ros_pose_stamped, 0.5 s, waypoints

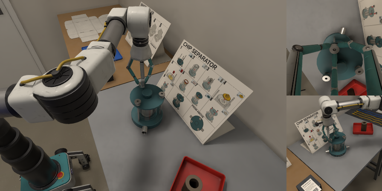R 655 -111 169, 0 0 -100, 67 -75 0, 22, tips 0 -17 198, 16 7 199, -15 10 199. Base. Camera 421 -658 705, 28 64 -72, 91 -41 -1
pose: {position: {x: 0.6549, y: -0.1106, z: 0.1692}, orientation: {x: -0.934, y: -0.357, z: 0.000, w: 0.001}}
gripper: {position: 0.0219}
thumb: {thumb_x: 0.0000, thumb_y: -0.0169, thumb_z: 0.1982}
index: {index_x: 0.0160, index_y: 0.0073, index_z: 0.1986}
middle: {middle_x: -0.0147, middle_y: 0.0096, middle_z: 0.1985}
base: {forward: 0.0000, left: 0.0000, turn_left: 0.000}

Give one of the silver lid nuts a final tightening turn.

pose: {position: {x: 0.6552, y: -0.1112, z: 0.1699}, orientation: {x: -0.970, y: -0.243, z: 0.000, w: 0.001}}
gripper: {position: 0.0073}
thumb: {thumb_x: 0.0000, thumb_y: -0.0001, thumb_z: 0.1924}
index: {index_x: -0.0100, index_y: -0.0007, index_z: 0.1896}
middle: {middle_x: 0.0045, middle_y: -0.0063, middle_z: 0.1895}
base: {forward: 0.0000, left: 0.0001, turn_left: 0.000}
